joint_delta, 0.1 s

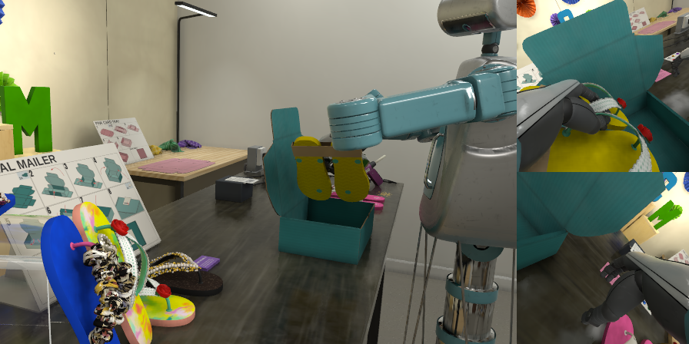R joints 38 60 -50 118 40 -66 42, 446 -274 1008, -4 -3 -100, 98 17 -5, 73, tips 15 2 125, 21 90 126, 4 91 125. L joints 77 38 -85 136 38 -81 104, 383 39 1121, 1 -36 -93, -100 1 -2, 0, tips 16 -49 121, 21 -57 123, 4 -40 122. Torso joints 440. Base. Camera 156 1267 1337, 33 -92 -19, -94 -35 4

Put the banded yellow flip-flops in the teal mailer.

R550475498365587554349480t500511500i500489500m500488500 L455540511501459583514500t500488494i499510496m500502499
